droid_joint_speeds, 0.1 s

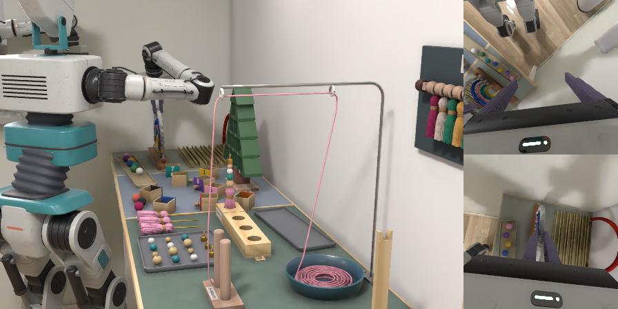R joints 80 38 -62 107 -108 95 26, 530 -134 204, 39 15 -91, 57 -81 11, 15. L joints 126 40 -102 100 -61 98 -121, 420 180 289, 0 0 -100, 0 100 0, 128. Torso joints 335. Base. Camera -1427 -1182 548, 91 34 -23, 35 -94 0

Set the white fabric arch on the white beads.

[-0.06, 0.01, -0.03, 0.02, -0.05, -0.05, 0.01, 0.93, 0.00, 0.00, 0.00, 0.00, 0.00, 0.00, 0.00, 0.00, 0.000, 0.000, 0.000, 0.00]
